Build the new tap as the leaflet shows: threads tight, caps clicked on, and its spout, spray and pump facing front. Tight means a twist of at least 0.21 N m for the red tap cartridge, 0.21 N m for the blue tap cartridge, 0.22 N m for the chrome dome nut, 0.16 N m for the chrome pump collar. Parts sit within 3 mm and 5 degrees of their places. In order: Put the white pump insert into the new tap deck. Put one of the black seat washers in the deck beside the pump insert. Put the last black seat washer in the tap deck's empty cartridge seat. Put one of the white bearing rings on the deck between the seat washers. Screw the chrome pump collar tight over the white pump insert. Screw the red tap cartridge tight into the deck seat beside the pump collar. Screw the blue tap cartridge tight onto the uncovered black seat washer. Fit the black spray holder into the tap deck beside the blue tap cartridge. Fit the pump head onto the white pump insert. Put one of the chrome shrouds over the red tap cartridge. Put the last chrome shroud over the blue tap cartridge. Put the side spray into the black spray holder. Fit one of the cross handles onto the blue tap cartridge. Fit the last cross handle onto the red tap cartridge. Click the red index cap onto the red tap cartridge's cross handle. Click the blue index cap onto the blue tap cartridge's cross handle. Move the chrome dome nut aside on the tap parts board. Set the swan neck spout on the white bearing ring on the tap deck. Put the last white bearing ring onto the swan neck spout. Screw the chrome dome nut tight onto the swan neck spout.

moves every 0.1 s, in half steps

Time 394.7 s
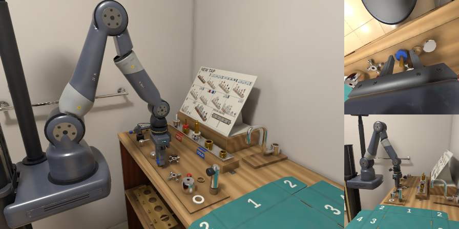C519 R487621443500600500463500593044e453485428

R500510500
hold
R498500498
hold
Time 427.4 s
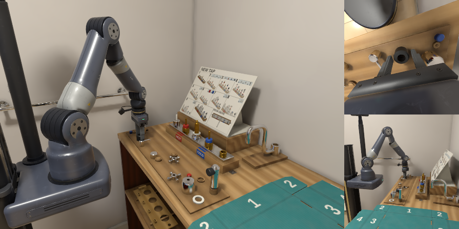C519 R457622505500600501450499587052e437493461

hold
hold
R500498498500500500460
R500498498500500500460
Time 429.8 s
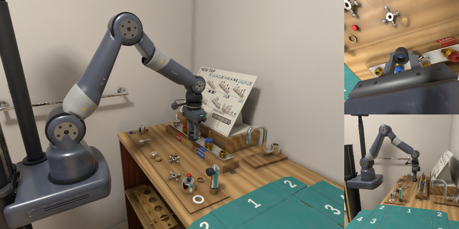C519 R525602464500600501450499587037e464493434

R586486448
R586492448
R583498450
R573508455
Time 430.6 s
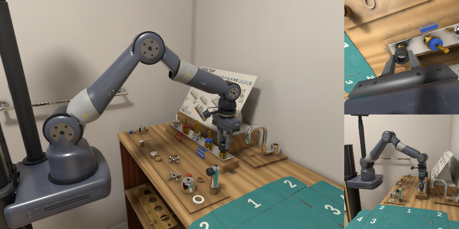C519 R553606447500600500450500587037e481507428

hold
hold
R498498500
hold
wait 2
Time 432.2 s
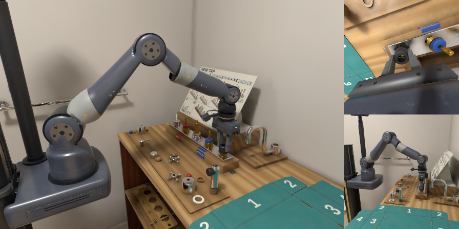C519 R553609448500600500450500587037e482508429

R498508498
R498510498
R498512498
R498514498
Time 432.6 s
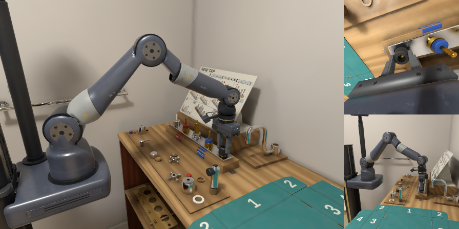C519 R553610447500600500450500587037e482508429

R498512498
hold
hold
R498518500
R498524500
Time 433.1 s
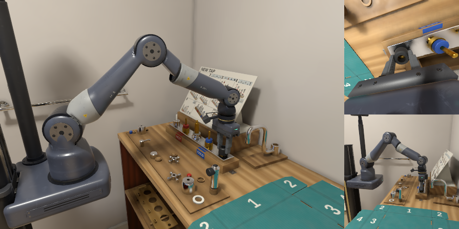C519 R553611447500600500450500587037e482509429

R498528498
R498530498
R498534498
R498538500
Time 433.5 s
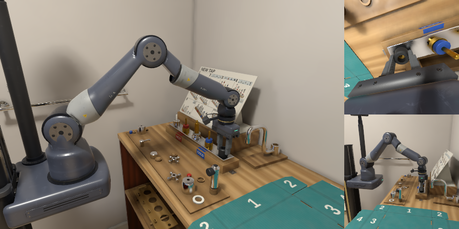C519 R553612447501600500450500587037e483509429

R498540500
R498536500
R498518498
R498500498
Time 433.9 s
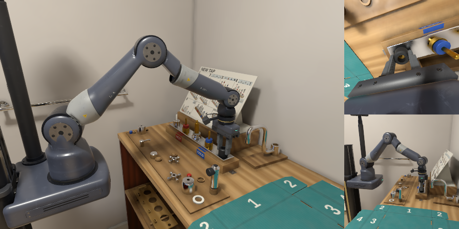C519 R553612447501600500450500587037e483509429

R498496498
hold
hold
R498496500500500500510
hold
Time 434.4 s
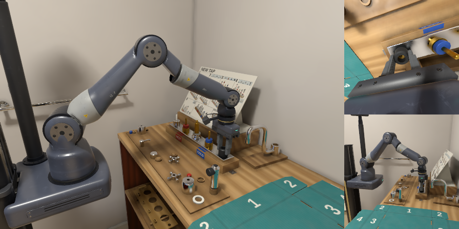C519 R553612447501600500450500587037e482509429

hold
R498498498
R494484498
R490460501
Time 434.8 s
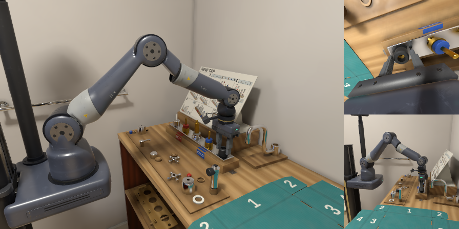C519 R553610447500600500450500587047e482508429

R473444510
R444442524
R420456534
R409476539500498500500
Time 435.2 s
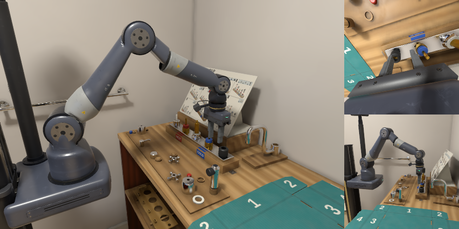C519 R542599452501600500450500587047e471498429

R403494539
R403504539500498502500
R403510539500496502500
R403512539
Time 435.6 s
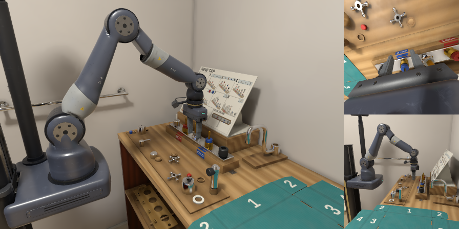C519 R521599462500600500448500586047e459490432

R403510539500498500500
R405510541
R403510541500498502500
R403510539500496502500
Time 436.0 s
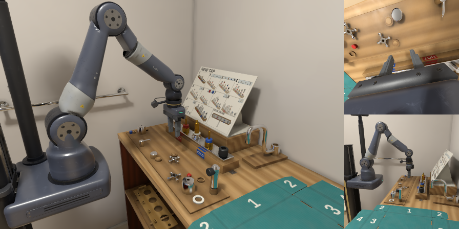C519 R502601470501600500448501585047e448485435

R405512539
R405512539502498500500
R407514539
R405520539500498502500
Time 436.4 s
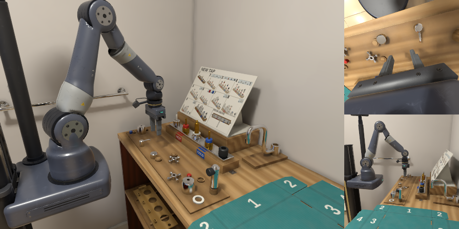C519 R478605480501600500446500584047e439483438

R416526534500498502500
R432532529
R451536520
R475538510
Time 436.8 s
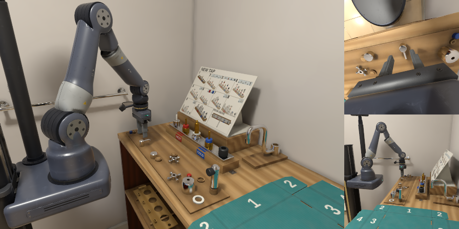C519 R463612487501600500445501584047e436484445

R492528503
hold
hold
hold
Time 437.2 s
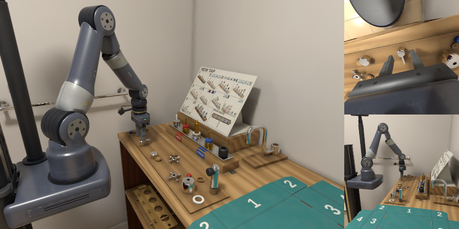C519 R462615488500600500445500584047e437486448

hold
hold
R502500498
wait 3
R500518496500498500489
R502536496
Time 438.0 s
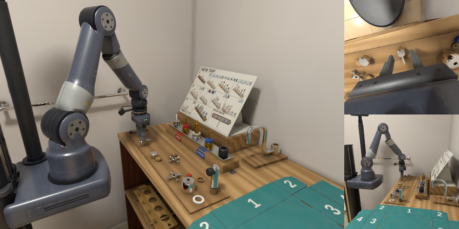C519 R462617487500600500445500583040e438486449

R502534496
R500524498
hold
R500502498
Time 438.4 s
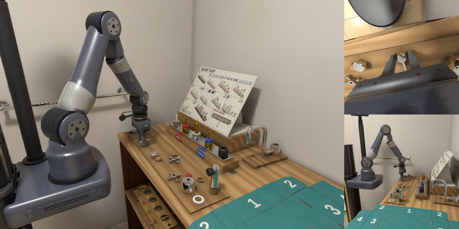C519 R462623487500600500444500583036e440489453

hold
hold
R500498498500500500464
hold
hold
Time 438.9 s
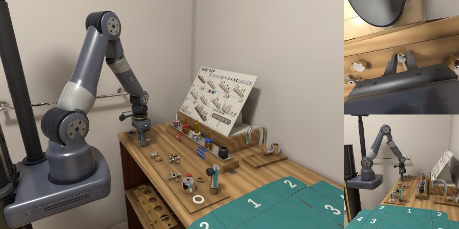C519 R462623487500600500444500583024e440489453

hold
hold
hold
R502486502502498500500
R509460507502492500500
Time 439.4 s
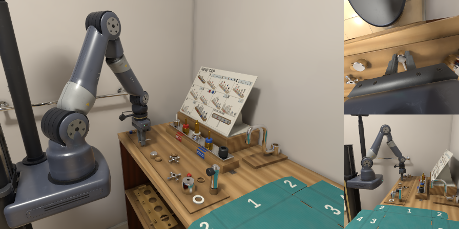C519 R462622487500600500444500583023e440489452

R517446515500474500500
R530448526498448500500
R537456535500432500500
R535466534500428500500
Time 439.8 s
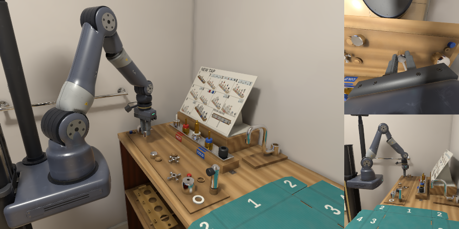C519 R467612492500600500423500564023e438486448

R532472530500428500500
R532474530500426500500
R530478528500426500500
R530480526500428500500
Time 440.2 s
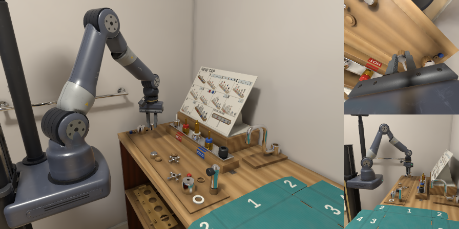C519 R475605500500600500400500506023e440488449

R528480526502428500500
R528480526502428500500
R528482526500426498500
R528482526500426498500
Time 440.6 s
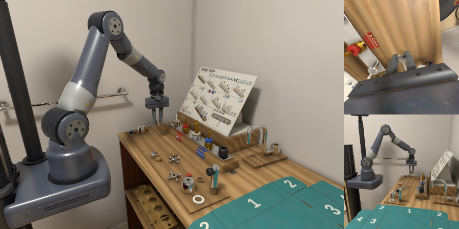C519 R482601506500600500412500452023e443490452

R526482526500428500500
R528482526500426500500
R530480528502426500500
R530480526502428500500
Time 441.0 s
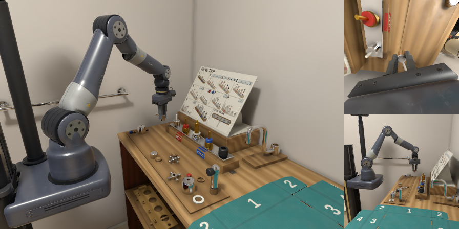C519 R488597513500600500451500413023e446492455

R530480528500426500500
R532482530500426500500
R535482534500426500500
R537480535502428500500
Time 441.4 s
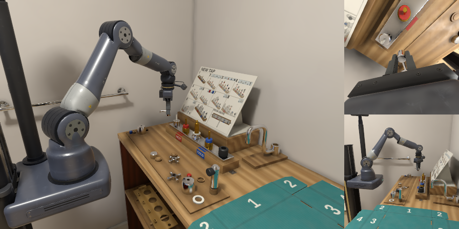C519 R495593520500600500505500400023e450497459

R541484539502432498500
R545492543502438498500
R539506535500456500500
R524522520500480500500
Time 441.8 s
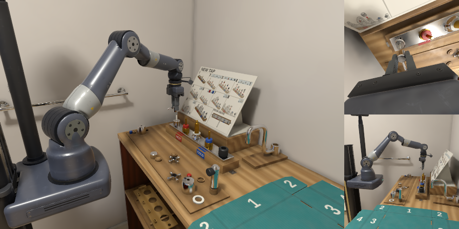C519 R504592528500600500545500411023e455505465

R509524507
hold
hold
hold
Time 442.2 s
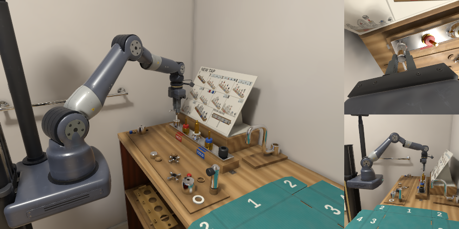C519 R506595530500600500549500413023e457507466

hold
R500498498500498500500
hold
R498500496
R498502496
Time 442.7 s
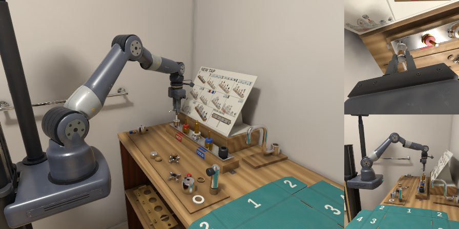C519 R506596530500600500550500413023e457508466

R498504496
R500508496
R500508498
R500508498
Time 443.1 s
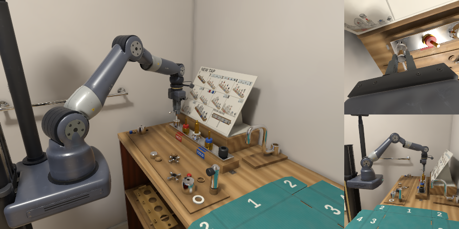C519 R506597530500600500550500413023e457508467

R500508498
R500508498
R500512498
R500514498
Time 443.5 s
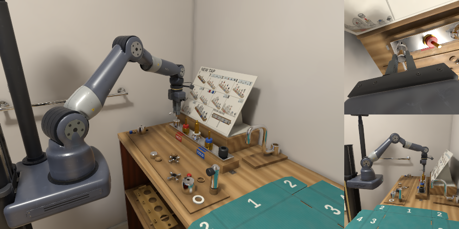C519 R506599530500600500550500413023e457509467

R500516498
R500512496
hold
hold
R500516498
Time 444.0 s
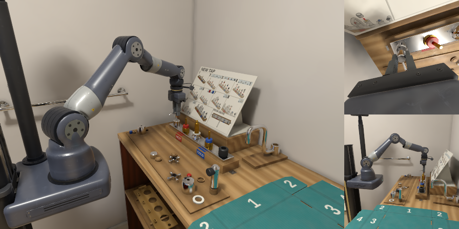C519 R506600530500600500550500413023e457509467

R500524498
R500528498
R500534498
hold
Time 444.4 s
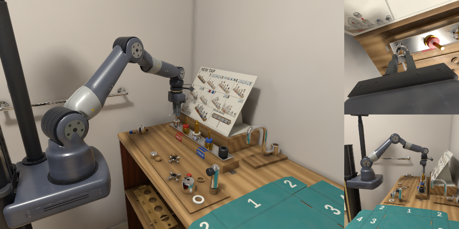C519 R506601530501600500550500413023e458510468

R500524498
R500510496
R500498496
R500494496
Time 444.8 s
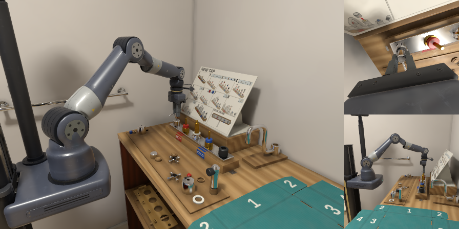C519 R506601530500600500550500413023e458509467

hold
hold
R498494498500500500536
hold
hold
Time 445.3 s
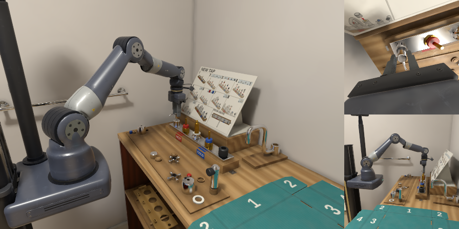C519 R506601530500600500550500413035e457509467

hold
hold
hold
hold
hold
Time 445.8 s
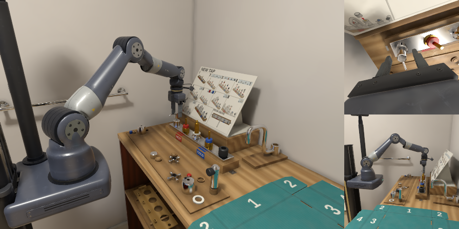C519 R505601530500600500550500413059e457509468

R492488497500506500500
R480470495500518500500
R466466495502536500500
R455478493502556500500
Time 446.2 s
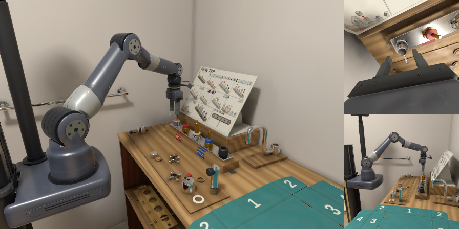C519 R501596530500600500537500407059e454505466

R453492493500568500500
R458498495500572500500
R460502495500574500500
R463502493500574500500
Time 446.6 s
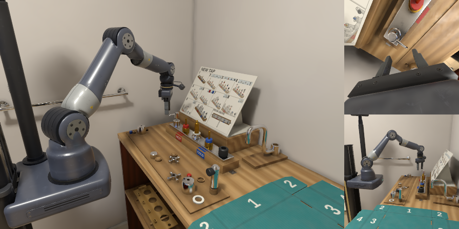C519 R492596529501600501484501401059e449501464

R463504493500574502500
R466504495500574502500
R468504496500572500500
R468504494500572500500
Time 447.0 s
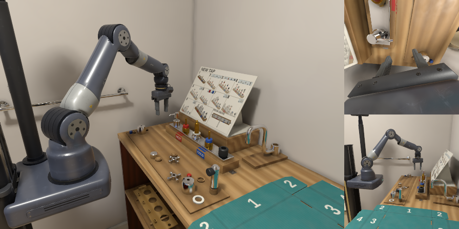C519 R484597528500600500434500425059e445499464

R469504494500574500500
R469504494500574500500
R468506494500574500500
R470506496500574500500
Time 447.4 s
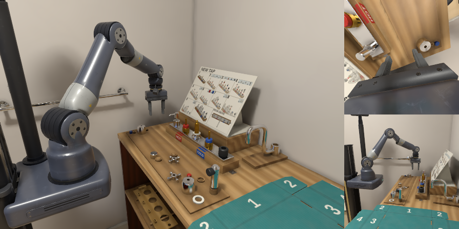C519 R477599528500600500404500472059e442497463

R470506496502572500500
R468508494502572500500
R468508494500572502500
R466510495500574502500
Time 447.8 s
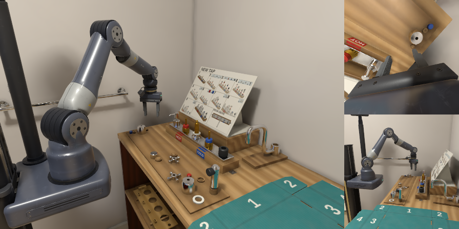C519 R470601527500600500404500527059e439495463

R464512495500574500500
R461514493500574500500
R460520495500570500500
R458528495502566500500
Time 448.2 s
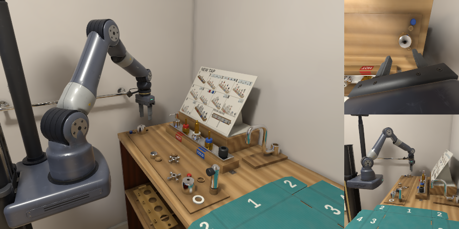C519 R462604527500600500432500574059e436495463

R464534495500548500500
R480536495500522502500
R492528497
hold
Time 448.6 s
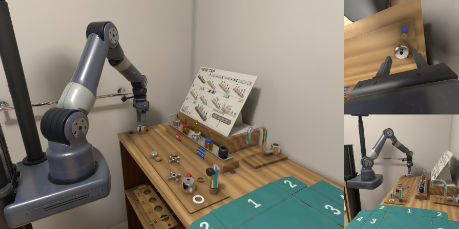C519 R457612526500600500451500587059e434496466

hold
hold
R500524496
R500546496
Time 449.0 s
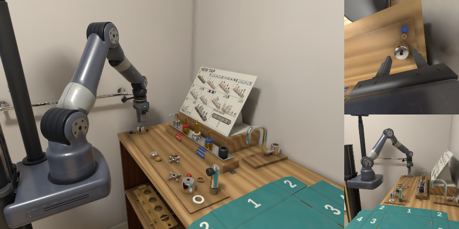C519 R457612526500600500450499587059e435497467

R500544498
R500526498
R500512498
hold
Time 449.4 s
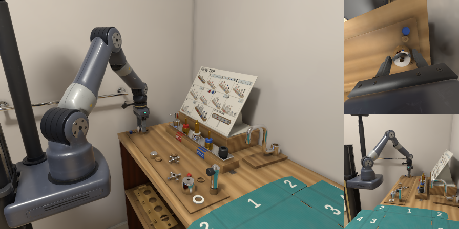C519 R456621526500600500450500587059e436501471

hold
hold
R500498498500500500483
hold
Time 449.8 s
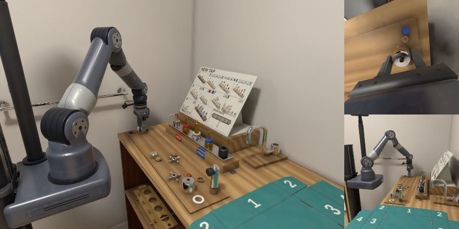C519 R456621526500600500450500587049e436501471

hold
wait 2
R500498498500500500494
R502484496
R506456496
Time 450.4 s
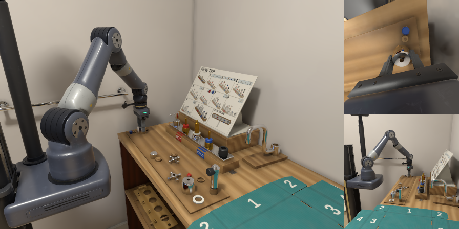C519 R457620526500600500450500587046e436500470

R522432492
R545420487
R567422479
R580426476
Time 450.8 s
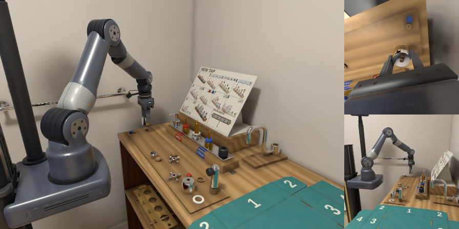C519 R464606524500600500450500587046e437494462

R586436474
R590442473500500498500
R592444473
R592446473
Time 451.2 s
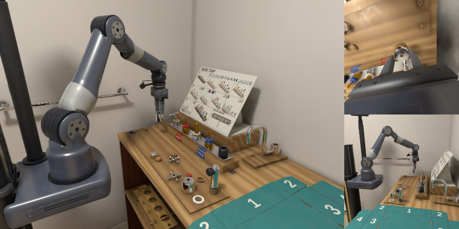C519 R485591518500600500450500587040e444492455

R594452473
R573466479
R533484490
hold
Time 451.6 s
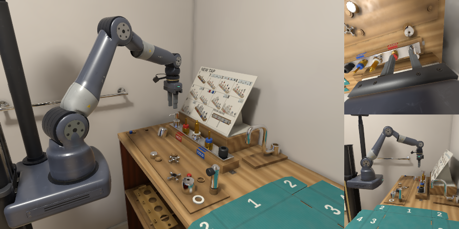C519 R500584514500600500450500587040e449493453

R498500498500500500503
hold
R498498498500500500517
R488504501
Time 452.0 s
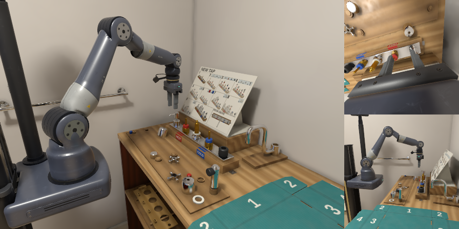C519 R500584514500600500450500587052e449493453

R472514504502500498500
R460536507504500496500
R454560507504500494500
R456574507503500492500
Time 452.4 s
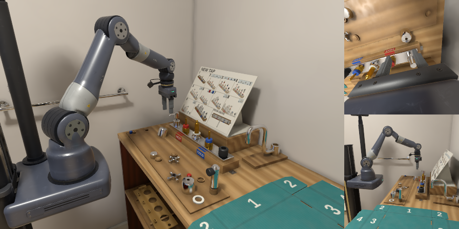C519 R493592516503600502450500587059e446493455

R461576509505500492500
R470570506506500494500
R480564503
R490548503
